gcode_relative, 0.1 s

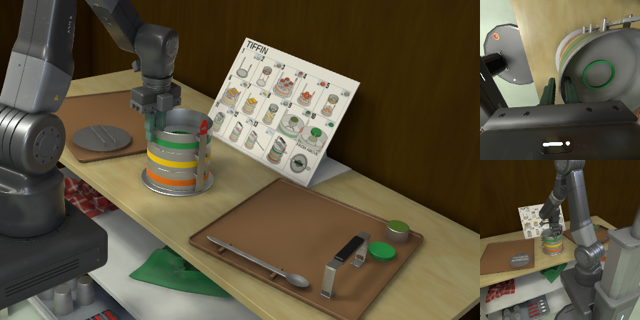R 420 61 903, 0 0 -100, 100 -4 0, 17. Base. Camera -431 -1011 1552, 65 60 -46, 71 -69 10

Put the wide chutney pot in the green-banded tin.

G91 G1 X0.2 Y-0.2 Z4.2
